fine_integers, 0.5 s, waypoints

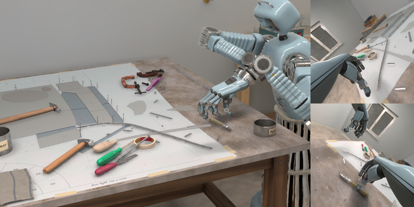R 439 198 63, 1 0 -100, 92 40 0, 36, tips 16 63 127, 25 116 127, 6 116 127, -11 117 122, -28 119 106. L 512 403 141, 1 0 -100, -100 0 -1, 75, tips 16 -43 128, 24 -135 127, 7 -135 128, -11 -136 122, -28 -138 106. Camera 865 1934 762, -8 -94 -34, -99 10 -5
43918,19801,6299,17153,26250,4,3605,1636,6323,12686,2478,11576,12726,647,11579,12733,-1121,11673,12235,-2777,11920,10620,51197,40331,14058,-22141,22175,-128,7514,1601,-4324,12754,2447,-13464,12749,663,-13513,12763,-1117,-13583,12235,-2770,-13833,10635

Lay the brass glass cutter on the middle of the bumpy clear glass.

43932,19783,6300,17164,26231,-4,3628,1623,6292,12751,2476,11597,12728,635,11606,12727,-1125,11653,12232,-2772,11898,10619,50010,42449,14201,-22215,22146,1,7471,1598,-4273,12725,2450,-13505,12750,661,-13495,12763,-1113,-13626,12227,-2756,-13792,10638
